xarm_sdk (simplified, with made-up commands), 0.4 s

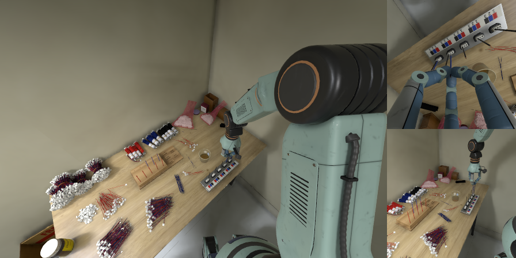R 418 11 163, -4 -6 -100, 39 92 -7, 0, tips 0 -9 147, 5 3 146, -6 3 146. Base. Camera 50 206 796, 65 -3 -76, -5 -100 0
arm.set_servo_cartesian([417.6, 11.0, 162.6, -176.1, -0.6, 157.0])
arm.set_gripper_position(0)
arm.move_thumb(0.0, -8.8, 146.8)
arm.move_index(4.9, 3.5, 146.2)
arm.move_middle(-5.9, 3.1, 145.8)
base.move(0.0, 0.0, 0.0)

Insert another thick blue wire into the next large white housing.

arm.set_servo_cartesian([417.3, 11.4, 156.8, -176.4, 0.0, 157.6])
arm.move_thumb(0.0, -3.0, 143.8)
arm.move_index(-1.6, -0.1, 142.7)
arm.move_middle(0.8, -1.0, 141.7)
base.move(0.1, -0.1, 0.0)
